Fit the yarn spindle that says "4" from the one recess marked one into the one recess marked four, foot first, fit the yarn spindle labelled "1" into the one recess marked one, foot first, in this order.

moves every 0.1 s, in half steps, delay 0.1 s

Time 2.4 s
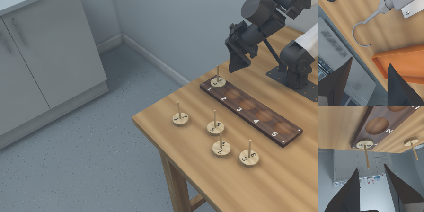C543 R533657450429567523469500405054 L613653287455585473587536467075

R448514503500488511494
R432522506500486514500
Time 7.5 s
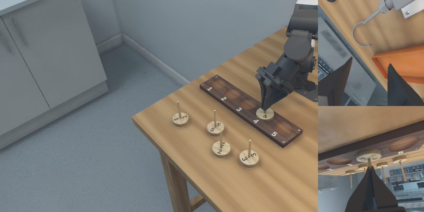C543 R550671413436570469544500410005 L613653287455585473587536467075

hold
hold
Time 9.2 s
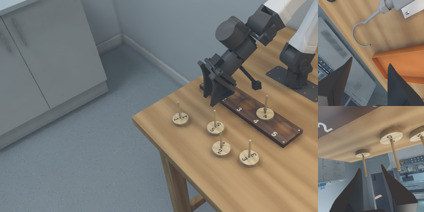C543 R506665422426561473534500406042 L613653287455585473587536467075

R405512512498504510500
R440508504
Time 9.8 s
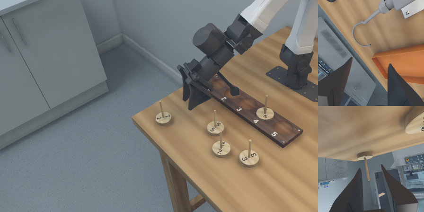C543 R495668424423559475531500405042 L613653287455585473587536467075

R424478522497518508500
R406484522497520508500
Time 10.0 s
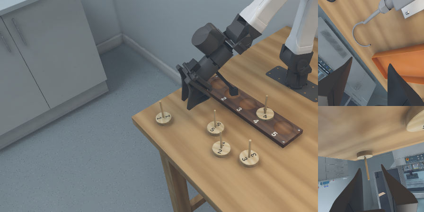C543 R491667425422559477529500404042 L613653287455585473587536467075

R410496515498518507500
R436502508498514504500
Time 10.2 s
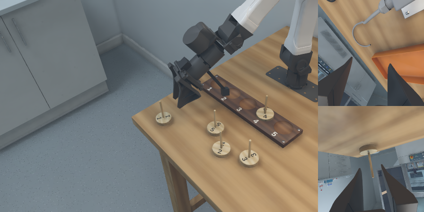C543 R484667427421558480524501403042 L613653287455585473587536467075

hold
hold
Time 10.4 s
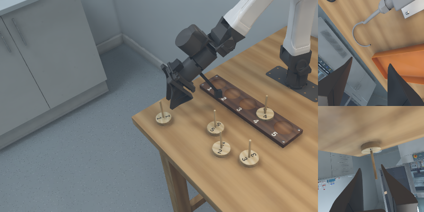C543 R481667427420558482522501403042 L613653287455585473587536467075

R489494502
R487496501
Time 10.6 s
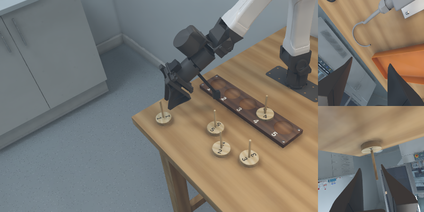C543 R480667427420557483522501402042 L613653287455585473587536467075

R469502496500502506500
R449510493500500508485
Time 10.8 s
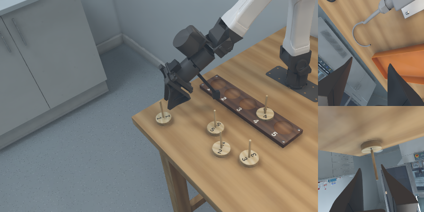C543 R480668427420558483522501402042 L613653287455585473587536467075

R444514490501500507500
R451512488503498506500
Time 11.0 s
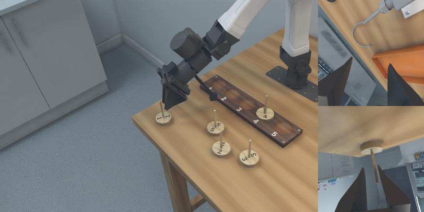C543 R476670427420557483522501402027 L613653287455585473587536467075

R465504492
hold
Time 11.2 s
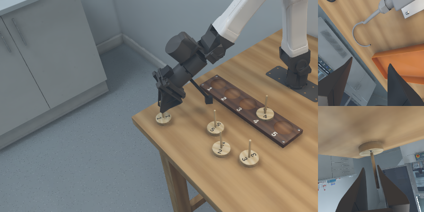C543 R473671425420557482522501403027 L613653287455585473587536467075

hold
R492496500501500504473
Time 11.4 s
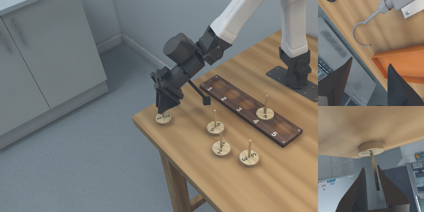C543 R473671425420557482522501403027 L613653287455585473587536467075

hold
hold
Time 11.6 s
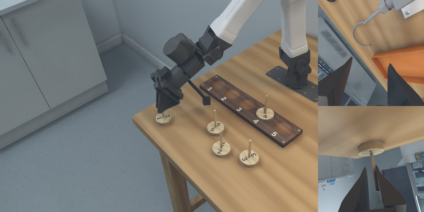C543 R473671425420557482522501403005 L613653287455585473587536467075

hold
hold
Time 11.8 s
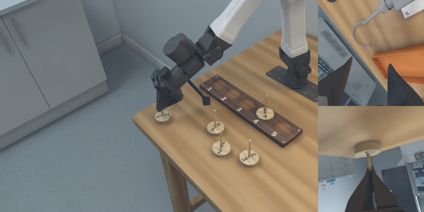C543 R473671425420557482522501403005 L613653287455585473587536467075

hold
R504482507503502497500
R516472515503502492500
R546466528502500487500
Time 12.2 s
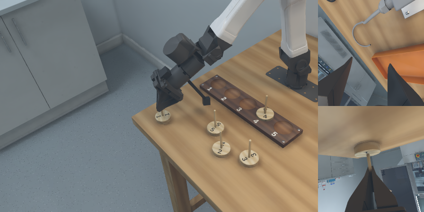C543 R472670426419557482522501402004 L613653287455585473587536467075

R578474542501498480500
R613492556504496475500
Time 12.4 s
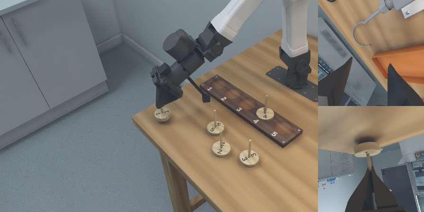C543 R474665427419556483521501402004 L613653287455585473587536467075

R634508561504494472500
R644514563504494469500
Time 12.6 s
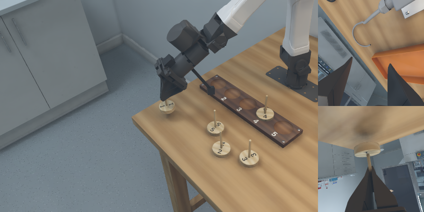C543 R481663432421559484520500402004 L613653287455585473587536467075

R647518563504492469500
R645516561504492469500
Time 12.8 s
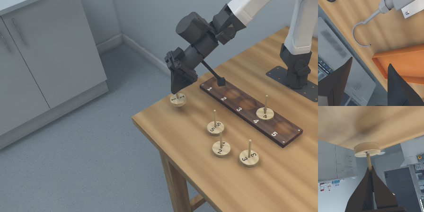C543 R490663437424563485520500402004 L613653287455585473587536467075

R648518559502490470500
R644520557502492473500
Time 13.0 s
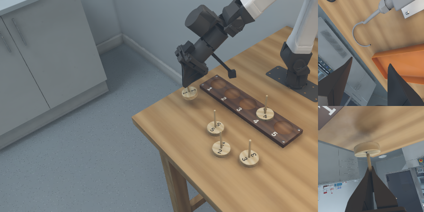C543 R499663443427567485520500402004 L613653287455585473587536467075

R637520555502494476500
R609520549502498482500
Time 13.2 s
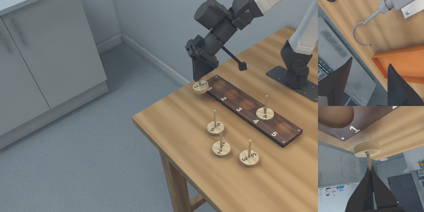C543 R509663448430570486519500402004 L613653287455585473587536467075

R579516541502500487500
R550514524
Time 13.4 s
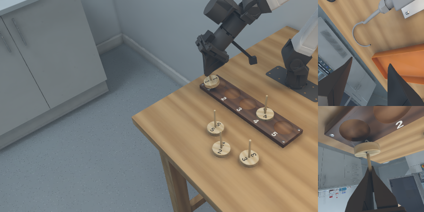C543 R516664453432572488517500402004 L613653287455585473587536467075

hold
hold
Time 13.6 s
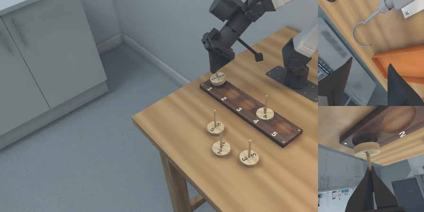C543 R520664455433573489516500401004 L613653287455585473587536467075

R507504496499496499500
hold
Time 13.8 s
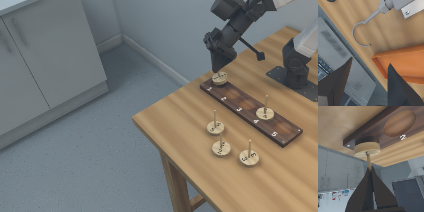C543 R520665456434574489517500401004 L613653287455585473587536467075

hold
R496506498500494506500
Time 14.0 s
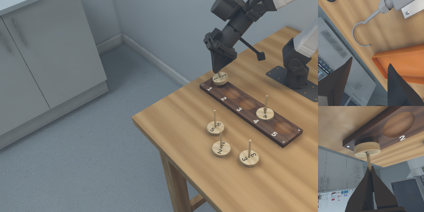C543 R520665455434574489517500401004 L613653287455585473587536467075

R487508498501494510500
R483510499
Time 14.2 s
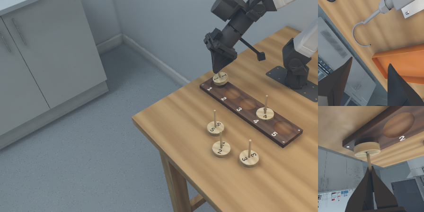C543 R521666455434574488517500401004 L613653287455585473587536467075

R476506501501498510500
R473500503501500510500
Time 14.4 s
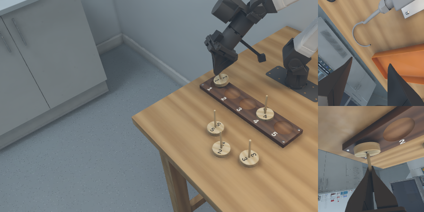C543 R521667455433573488518500402004 L613653287455585473587536467075

R470496503501502510500
R472494499498500513500
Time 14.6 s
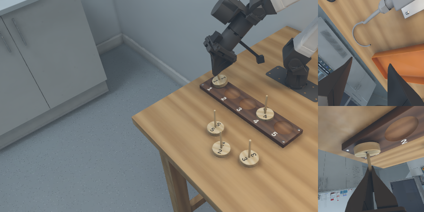C543 R519667455432573488518500402004 L613653287455585473587536467075

R476494495495498518500
R483492494493496528500
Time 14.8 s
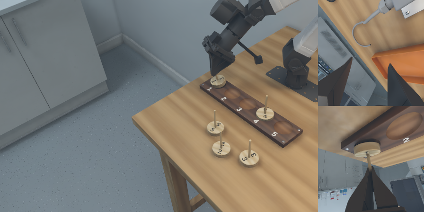C543 R518668455432572487518500402004 L613653287455585473587536467075

R490490495495494538500
R501496499496496539500
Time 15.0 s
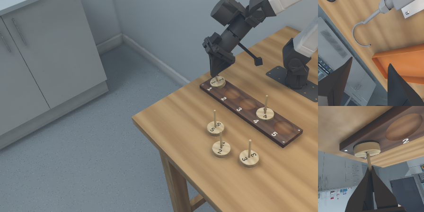C543 R519668455429569487518500402004 L613653287455585473587536467075

R510504502497498535500
R508504503
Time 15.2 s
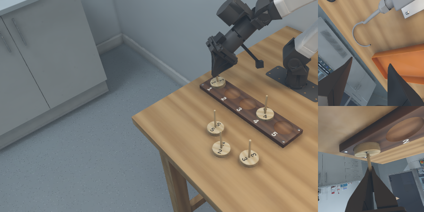C543 R520669455423562486518500402004 L613653287455585473587536467075

hold
hold
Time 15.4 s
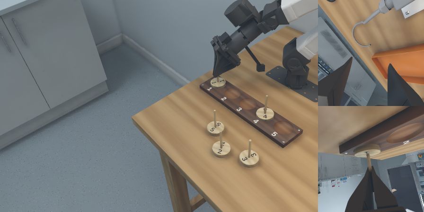C543 R520669456419557486518500402004 L613653287455585473587536467075

R500502500501498501500
R500500500500500500500
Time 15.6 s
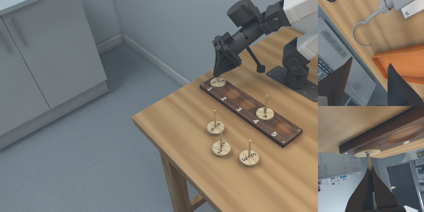C543 R520668455418555485518501402004 L613653287455585473587536467075

hold
hold
hold
R500500500
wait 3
R500500500500500500537
hold
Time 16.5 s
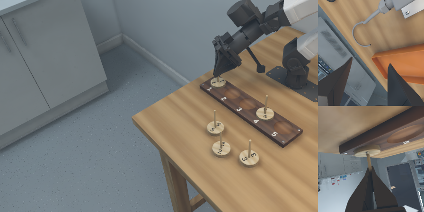C543 R520668455418555485518501402005 L613653287455585473587536467075

hold
hold
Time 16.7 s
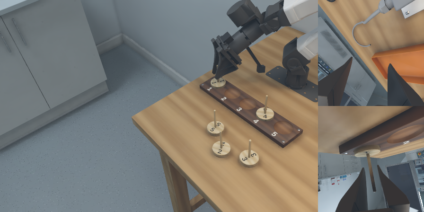C543 R520668455418555485518501402041 L613653287455585473587536467075

hold
R517494498497500494500
R538486494493500490500
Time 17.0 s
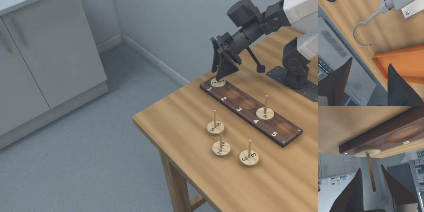C543 R520668456418555485518501402041 L613653287455585473587536467075

R544484492491500487500
R541494489
